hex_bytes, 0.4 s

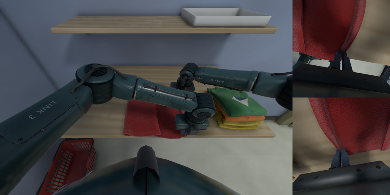R 173 459 447, -2 98 22, -100 -1 -1, 5. L 167 459 249, 1 99 14, 100 -1 -1, 6. Base. Head 0 45. Camera 1255, 0 71 71, 100 0 0

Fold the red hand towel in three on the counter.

7DE81E75B8467F47EBFFF8107EA7667ED7FE7FFF11800800800800800
